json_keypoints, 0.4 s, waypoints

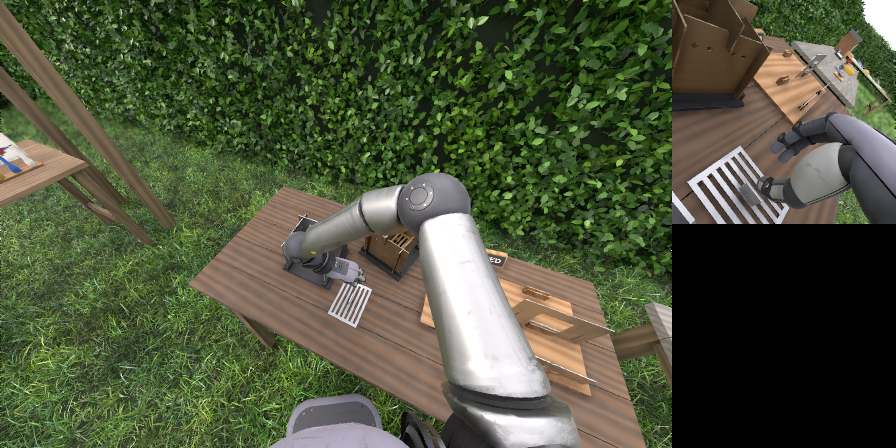R 428 -75 930, 12 -14 -98, -34 -94 9, 24, tips 12 21 104, 20 58 105, 6 58 105, -9 34 55. Base. Camera 129 -8 1496, 66 -6 -75, -9 -100 0
{"arm": {"points": [413.2, -58.1, 1047.5, 435.6, -54.5, 927.6, 420.7, -96.0, 931.7], "thumb": [12.2, 20.7, 104.5], "index": [20.1, 57.7, 105.4], "middle": [5.6, 57.6, 104.9], "ring": [-8.5, 34.0, 55.3]}, "base": [0.0, 0.0, 0.000]}

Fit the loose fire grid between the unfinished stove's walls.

{"arm": {"points": [399.8, -64.0, 990.4, 418.9, -65.5, 869.9, 395.2, -102.6, 874.8], "thumb": [12.3, 21.4, 104.4], "index": [20.0, 57.8, 105.4], "middle": [5.6, 57.7, 104.8], "ring": [-8.6, 34.3, 54.8]}, "base": [-0.2, 0.0, 0.000]}
